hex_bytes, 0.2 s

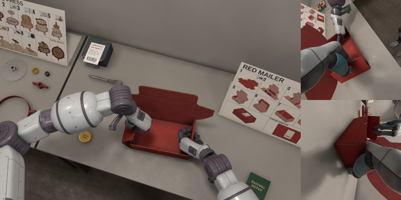R 146 1365 389, 19 66 72, -97 0 26, 11, tips 21 43 152, 30 73 153, 6 76 154. L -113 1259 394, -35 93 8, -92 -36 19, 0, tips 21 -47 153, 28 -64 155, 6 -65 154. Base. Camera 2194, -3 92 38, 100 3 0

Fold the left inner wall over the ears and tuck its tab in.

800800800800800800EBF8008008008008008008008008008067BD7DA7D4803806FFF800800800800800800800800800800800800
